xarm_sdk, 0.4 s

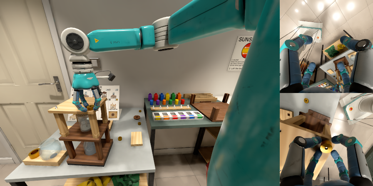R 485 -194 318, 0 0 -100, -23 97 0, 33, tips 0 -23 123, 24 0 123, 0 24 123, -24 0 123. L 307 320 527, 0 0 -100, 63 77 0, 77, tips 0 45 123, 45 0 123, 0 -46 123, -46 0 123. Base. Head -50 20. Camera 136 -71 486, 61 -72 -34, -77 -64 0
right.set_servo_cartesian([485.0, -193.8, 318.2, -180.0, 0.2, -166.6])
right.set_gripper_position(223)
right.move_thumb(0.0, -22.9, 122.5)
right.move_index(23.7, 0.0, 122.9)
right.move_middle(0.0, 23.5, 123.2)
right.move_ring(-23.6, 0.0, 123.4)
left.set_servo_cartesian([307.1, 319.9, 527.2, 179.9, 0.3, 140.7])
left.set_gripper_position(522)
left.move_thumb(0.0, 45.4, 122.7)
left.move_index(45.0, 0.0, 122.7)
left.move_middle(0.0, -45.5, 122.8)
left.move_ring(-46.1, 0.0, 123.3)
base.move(0.0, 0.0, 0.0)
head.move(-49.9, 19.9)

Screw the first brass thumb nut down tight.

right.set_servo_cartesian([485.1, -194.1, 318.3, -180.0, 0.2, -130.0])
right.set_gripper_position(230)
right.move_thumb(0.0, -23.4, 123.0)
right.move_index(23.9, 0.0, 122.7)
right.move_middle(0.0, 23.3, 123.4)
right.move_ring(-24.4, 0.0, 122.8)
left.set_gripper_position(524)
left.move_thumb(0.0, 45.3, 122.7)
left.move_index(45.3, 0.0, 122.5)
left.move_middle(0.0, -46.1, 122.7)
left.move_ring(-46.0, 0.0, 123.4)
base.move(-0.1, 0.0, 0.0)
